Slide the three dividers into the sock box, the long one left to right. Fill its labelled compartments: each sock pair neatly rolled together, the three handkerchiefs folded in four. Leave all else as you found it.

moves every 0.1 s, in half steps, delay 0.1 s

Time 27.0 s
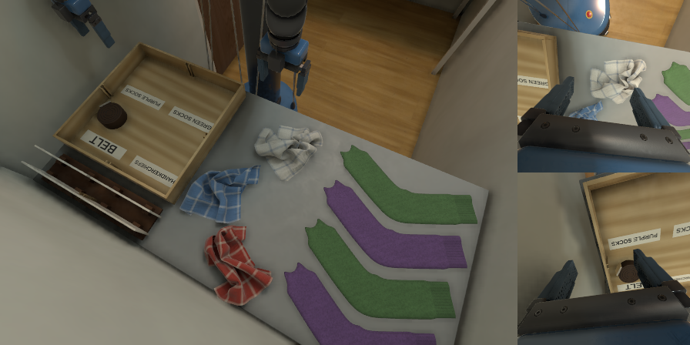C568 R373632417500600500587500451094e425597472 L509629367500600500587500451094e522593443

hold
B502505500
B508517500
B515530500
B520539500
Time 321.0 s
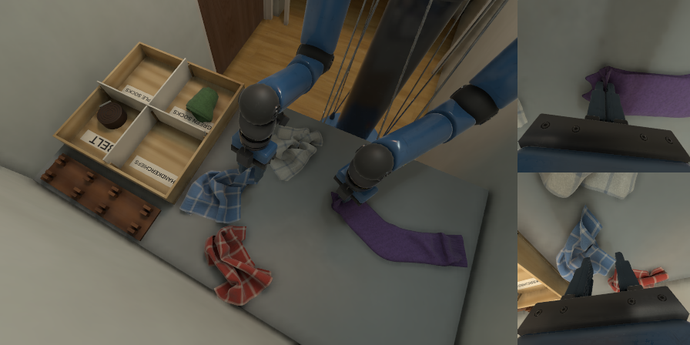C568 R488652314487597480582499443038e531629389 L554677305501600498558498418005e621628347

L503504499
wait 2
L504494498503498502500
L505482496508498507500
L507476492508498507500
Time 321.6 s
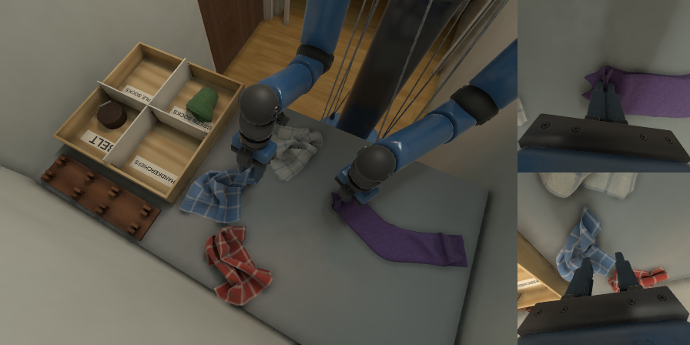C568 R488652314487597480582499443038e531629389 L554675304499600501558501419005e622628346

L507476492509496505500
L507478492514496508500
L509480489516496512500
L510482487517498514500
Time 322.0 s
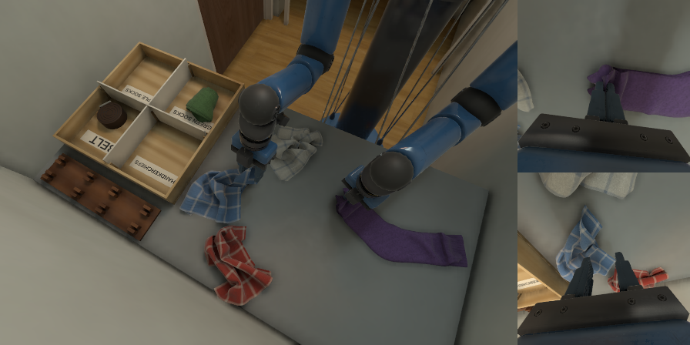C568 R488652314487597480582499443038e531629389 L556670302492599510560513421005e622628345

L511484485517498514500
L514484483518496513500
L515486481518496513500
L509492489511498509500
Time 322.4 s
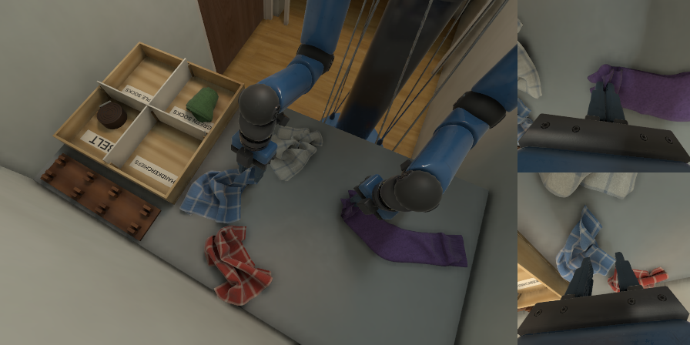C568 R488652314487597480582499443038e531629389 L559667299482596523559530425005e623627342

hold
L500500500
hold
hold
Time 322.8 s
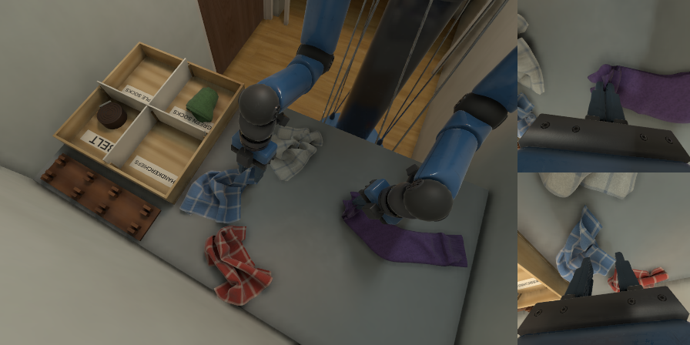C568 R488652314487597480582499443038e531629389 L559667298480595524559531426005e623627342

hold
L508498493508500507500
L515498486517498514500
L516498484520496516500
L515498486520498516500
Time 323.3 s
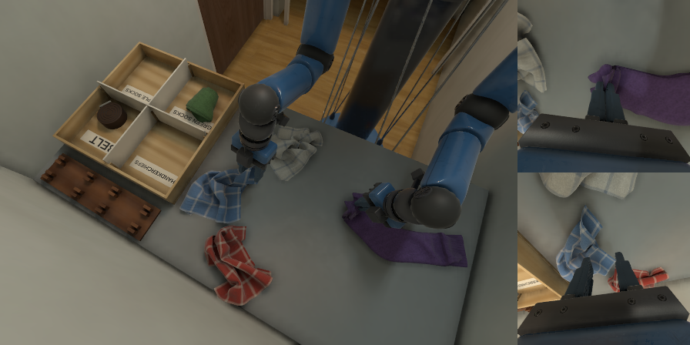C568 R488652314487597480582499443038e531629389 L561666296474591532558541429005e624627340

L514498487519498515500
L512500486519498515500
L511502488516498512500
L511504488513498510500
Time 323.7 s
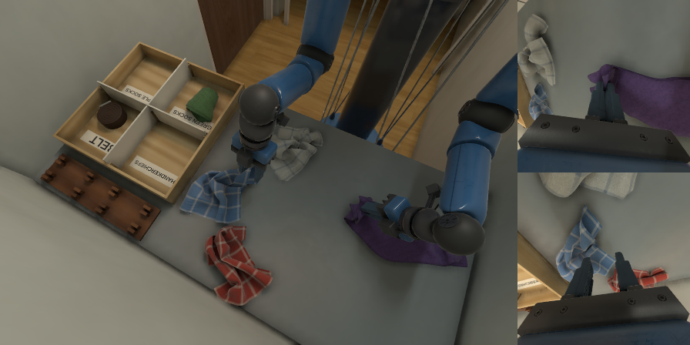C568 R488652314487597480582499443038e531629389 L564666293463582544553558438005e625627336

L510510490511498509500
L509514489508498509500
L508518491508498509500
L505518491509498508500
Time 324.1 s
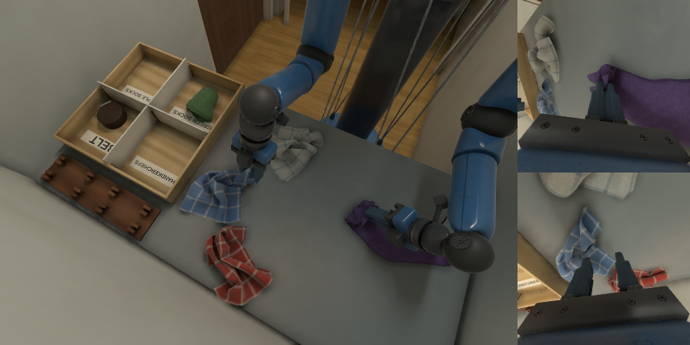C568 R488652314487597480582499443038e531629389 L566669291457575550549566443005e625626334

L503510495
hold
L502500501500500500500
hold
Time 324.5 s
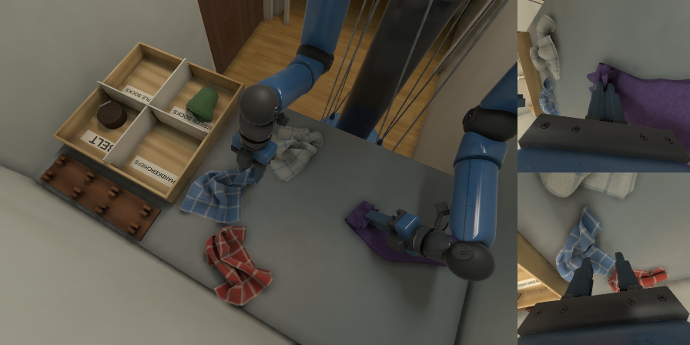C568 R488652314487597480582499443038e531629389 L567671290454572552548569446005e625626333

hold
L503502495
L505502491502500501510
L507502492502500501504
L505502496500500500511
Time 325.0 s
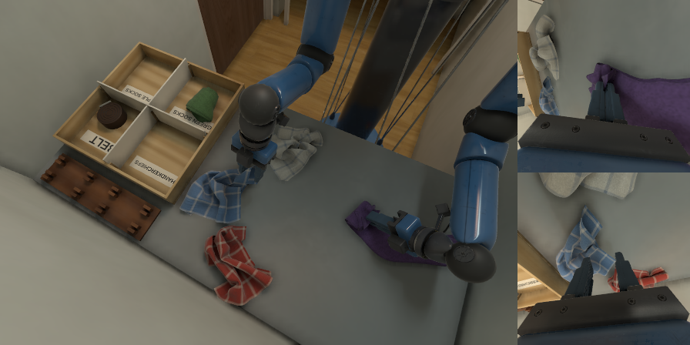C568 R488652314487597480582499443038e531629389 L568671289454571553547570446005e625626332

hold
L501500498498500499506
L503500495
L504498493497500498509
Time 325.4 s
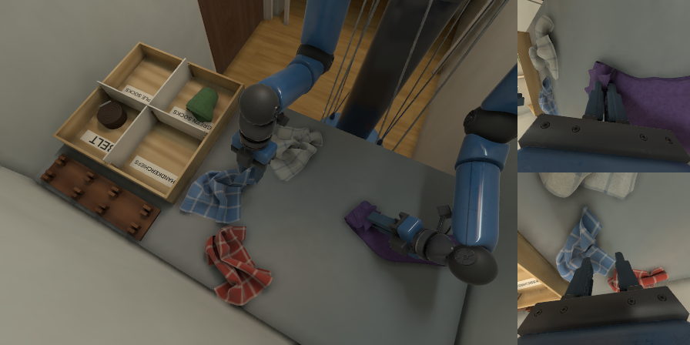C568 R488652314487597480582499443038e531629389 L568672288454572552548569446021e625625331

L506498494
L507498492498500496500
L509500489494500494500
L511500485492500493500
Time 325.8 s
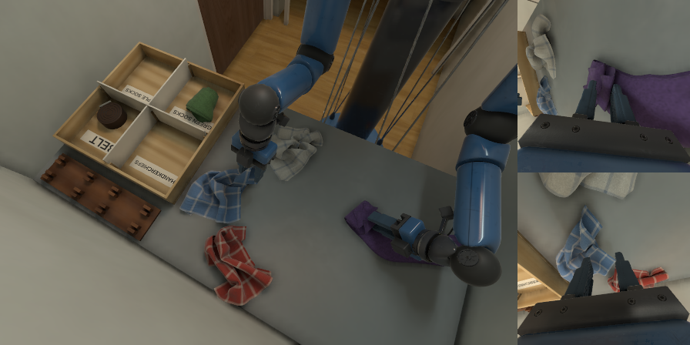C568 R488652314487597480582499443038e531629389 L570671286456574550549567444026e625625331

L513500485492500493500
L514498483492500493503
L512498486492500493500
L508498491491500492505
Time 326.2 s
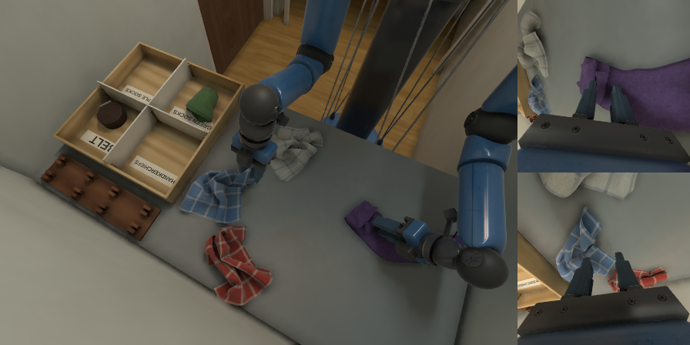C568 R488652314487597480582499443038e531629389 L573671283460579546552561441026e625625330

L506494494486500488500
L505490496481500485504
L502484497480500484500
L501476498479500481503
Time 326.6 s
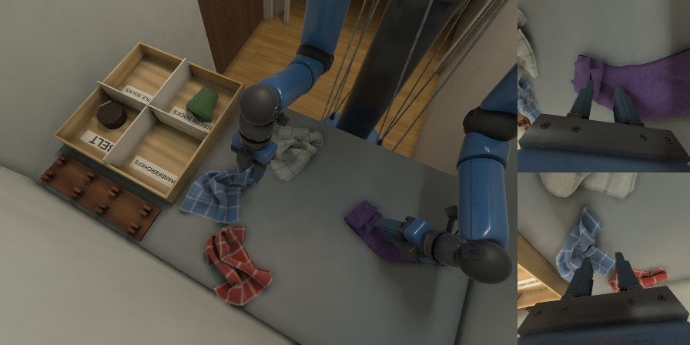C568 R488652314487597480582499443038e531629389 L574670282468588536558548434035e625626333

L500472500479500481500
L499470502482500483500
L499480502490500490500
hold
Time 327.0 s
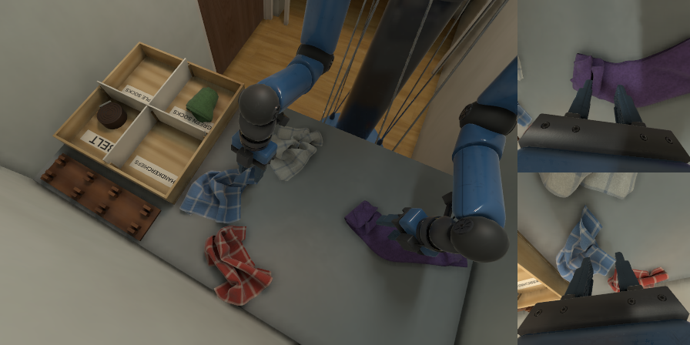C568 R488652314487597480582499443038e531629389 L574664282480595523563530429038e624626336

hold
hold
hold
hold
L483502518491500492500
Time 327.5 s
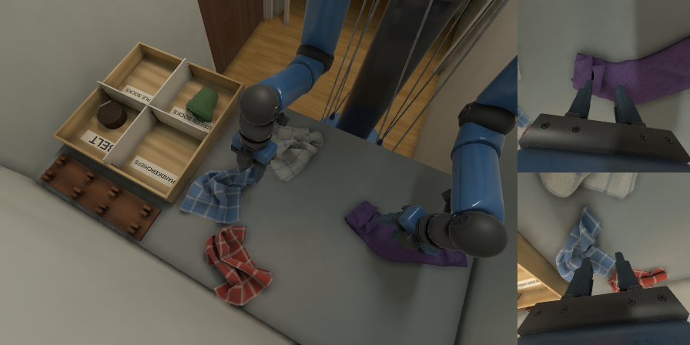C568 R488652314487597480582499443038e531629389 L574663282481596522563530428038e624626336

L467504537481502485503
L464506542478502483500
L466506538478500483500
L472508532479500481500
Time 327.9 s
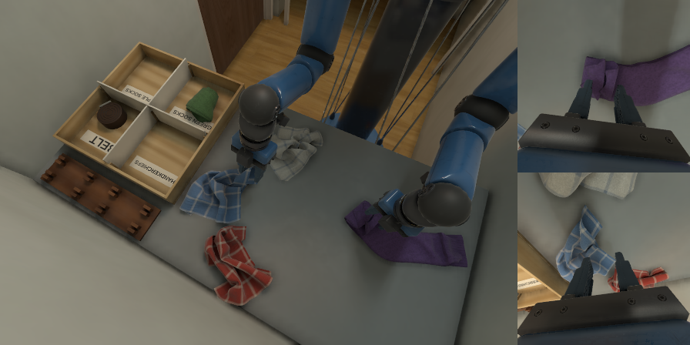C568 R488652314487597480582499443038e531629389 L566665290493600507565510425041e623627342

L479510525479502481500
L484512516478502483500
L490512510480502484500
L494512506488500489500
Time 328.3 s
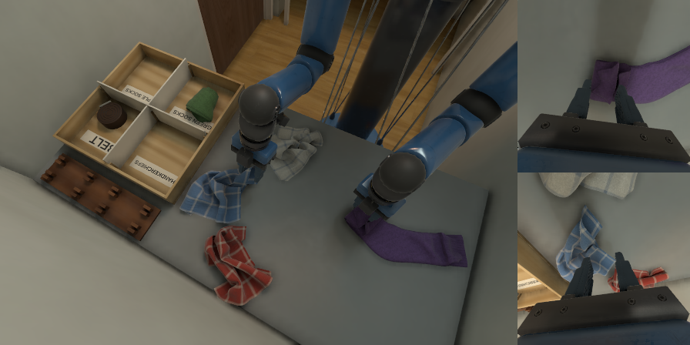C568 R488652314487597480582499443038e531629389 L563667294507599491564488424041e621627345

L498516503496500495503
L499520502497500498500
L499524502
L499526502498500499500
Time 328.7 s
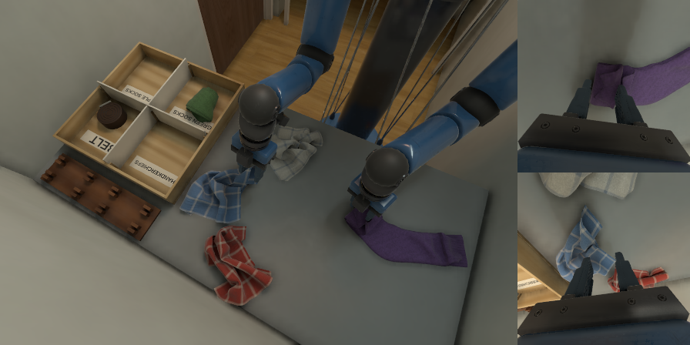C568 R488652314487597480582499443038e531629389 L562672294510599488564484425044e621628346

L499526502498500499500
L500516500498500499500
hold
hold
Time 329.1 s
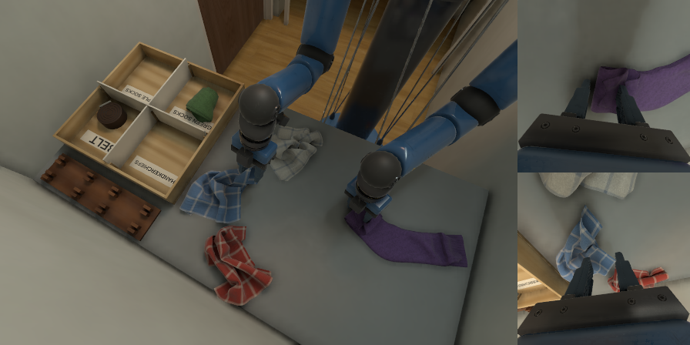C568 R488652314487597480582499443038e531629389 L562675294511598487564483425044e622628346

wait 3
L500502500500500500492
L502502497
L505500496500500500485
L506498494
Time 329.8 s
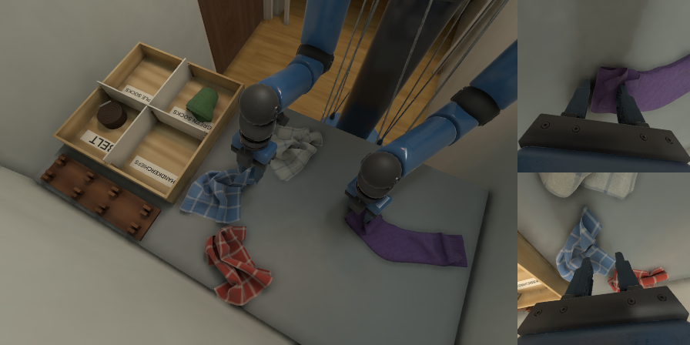C568 R488652314487597480582499443038e531629389 L563676294511598487564482425036e622628346

L506498494500500500490
L506500494500500500490
L506500494500500500490
L506502494500500500494
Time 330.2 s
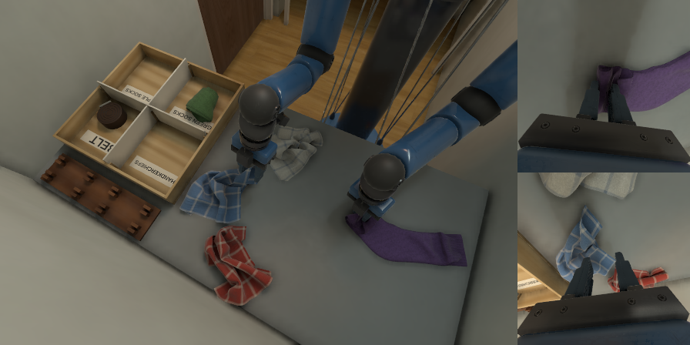C568 R488652314487597480582499443038e531629389 L564675292511598487564482425017e622628346

L506502494500500500492
L507502492500500500493
L507502492500500500495
hold
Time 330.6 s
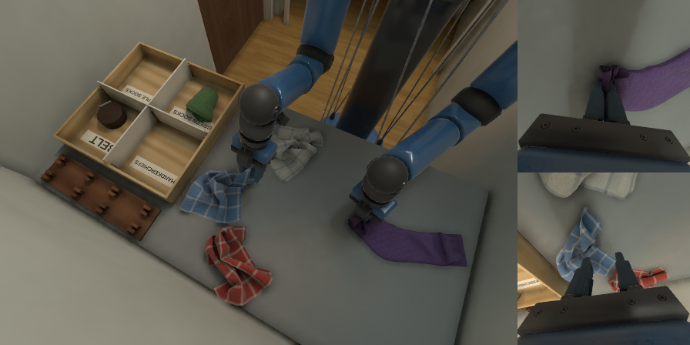C568 R488652314487597480582499443038e531629389 L565675291511598487564483425008e622628346

hold
L501502498
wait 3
L504494498506500506500
L506484497513498510500
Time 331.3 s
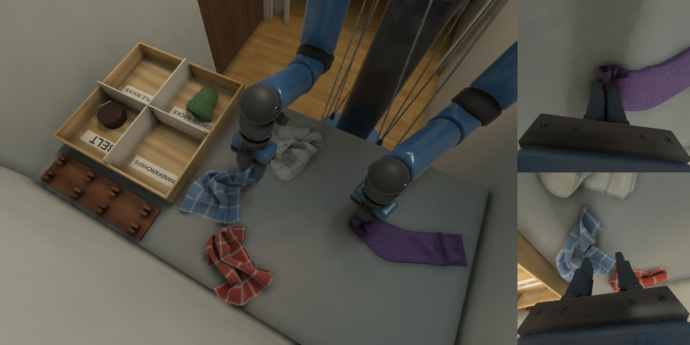C568 R488652314487597480582499443038e531629389 L565675290509599488564485425008e623628345

L508482493515498511500
L507482492515498513500
L508482491519498515500
L508482491519500518500
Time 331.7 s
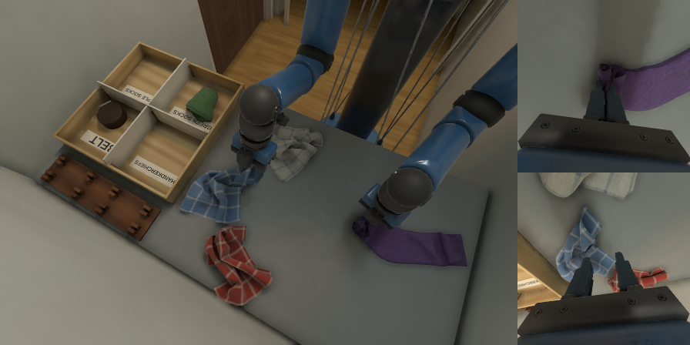C568 R488652314487597480582499443038e531629389 L567671289500600501566501425008e623628343

L509484489521500519500
L511486488523500520500
L511488488523500520500
L509492489523500520500
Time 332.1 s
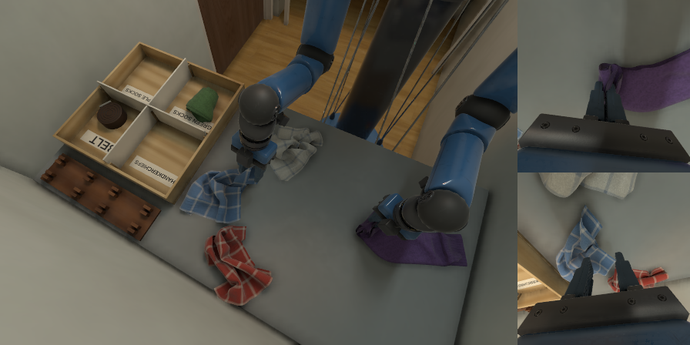C568 R488652314487597480582499443038e531629389 L569668286484597517564524427008e624627340

L508496491522500517500
L508500491520500516500
L509502492521500519500
L509504492521500519500
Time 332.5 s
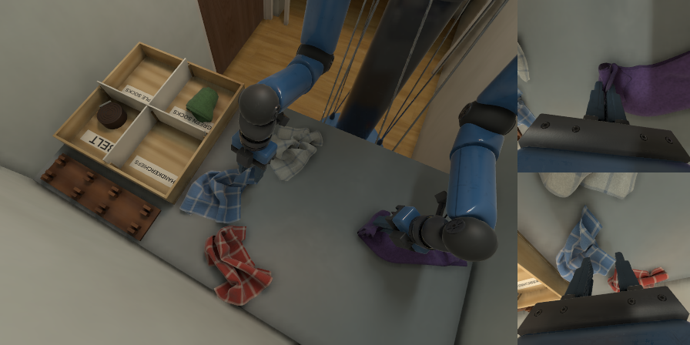C568 R488652314487597480582499443038e531629389 L571668284471590533559544433008e625626335

L507504492519500518500
L506506494520500516500
L506508494517500514500
L506510494514500512500
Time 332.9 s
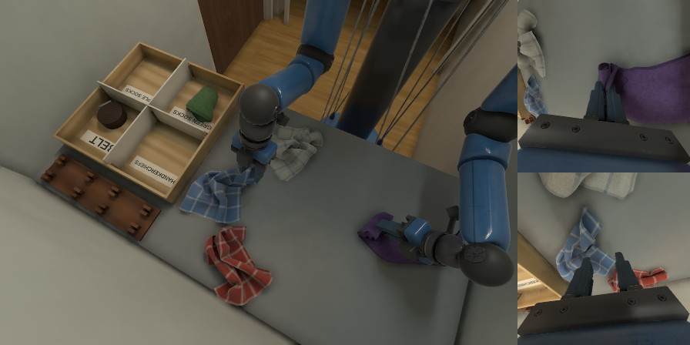C568 R488652314487597480582499443038e531629389 L573669282460579546552561440008e625625330

L505514496514500512500
L503516495512500511500
L502510497508500507500
hold
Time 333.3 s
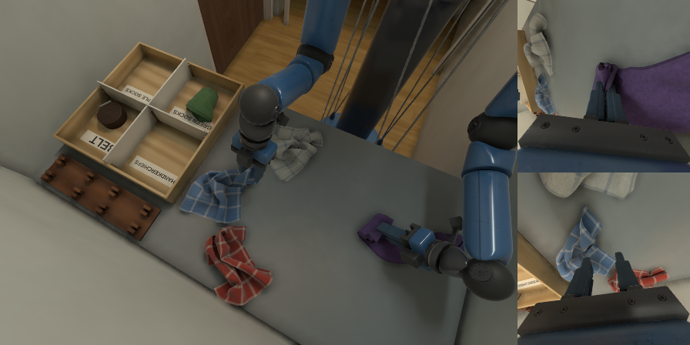C568 R488652314487597480582499443038e531629389 L573672282454572552547570446008e625624326

hold
L503498499498498499505
L503498499500498500512
L504500498500500500500
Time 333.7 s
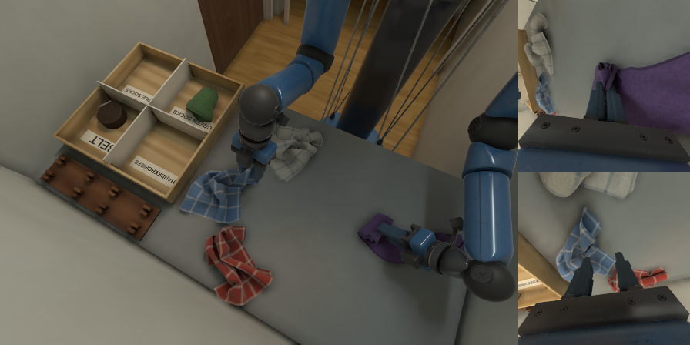C568 R488652314487597480582499443038e531629389 L574672281454572552548569446011e626624327

L505500496500500500513
L505498496
L503496495500500500504
L504496493
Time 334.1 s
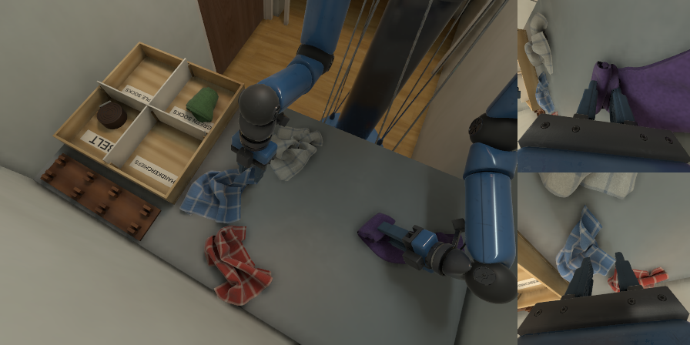C568 R488652314487597480582499443038e531629389 L575672280454572552548570446028e626624326

L507496492498500499500
L509496492498500496500
L510496490494500494500
L511496485492500493500
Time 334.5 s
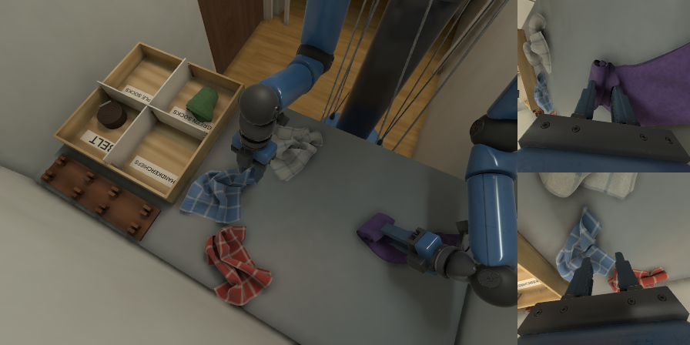C568 R488652314487597480582499443038e531629389 L577671278456574550549567445028e626624325

L513498485494500494504
L511496488494500494500
L509496492492500493507
L506492494486500488500
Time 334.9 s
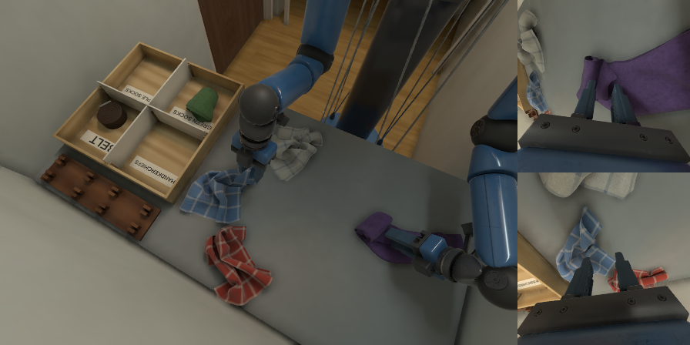C568 R488652314487597480582499443038e531629389 L579670275459579546552562441033e626624325

L505490496479500481505
L502484497475500479500
L501480498475500479504
L500476500477500480500
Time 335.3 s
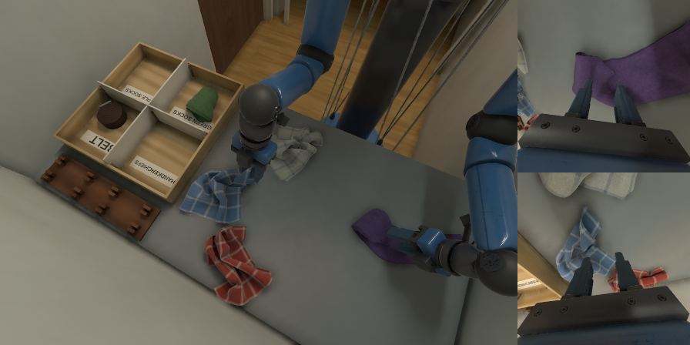C568 R488652314487597480582499443038e531629389 L580667275472591531561542432042e625625330

L499478502479500481500
L497486501485500489500
hold
hold
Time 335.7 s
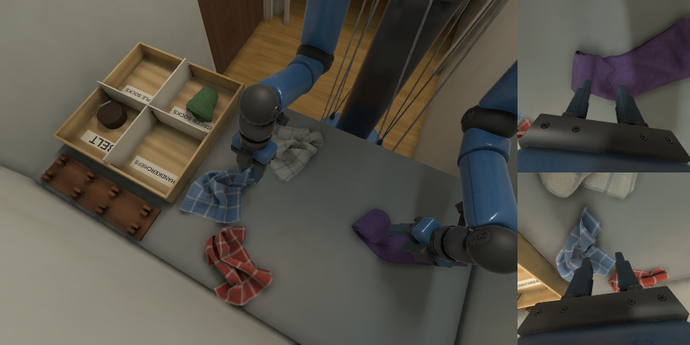C568 R488652314487597480582499443038e531629389 L579664275480596521564529428042e624626333

hold
hold
L485498522492504491500
L467500541484506484500
L461502547481506482500
